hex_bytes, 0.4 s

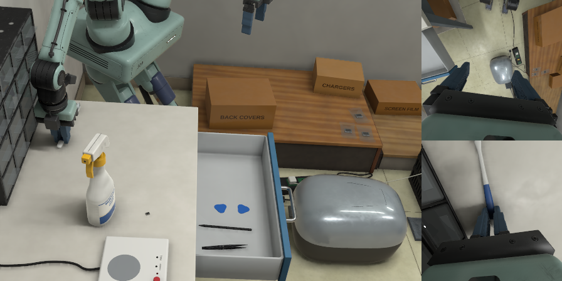R -322 948 1128, 2 98 18, 99 0 -10, 14. L 189 781 1517, 0 100 0, 44 0 90, 94. Camera 1763, 5 64 77, 100 -8 0

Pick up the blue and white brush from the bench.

8169236CA7CB6C36BAFEF800800800800800800000
